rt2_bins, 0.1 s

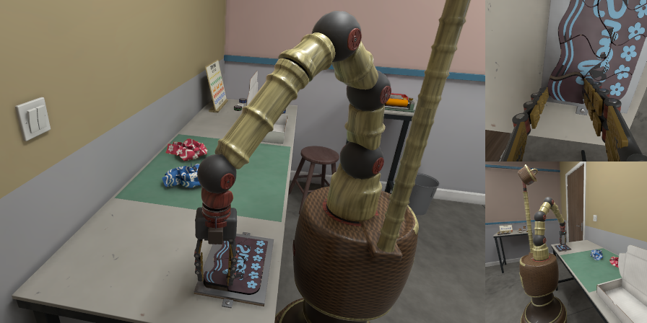R 435 360 47, 0 0 -100, -99 -12 0, 60. Base. Camera 346 977 653, 5 -90 -43, -100 -8 5

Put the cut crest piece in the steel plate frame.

0 128 128 126 128 128 128 145 128 128 128
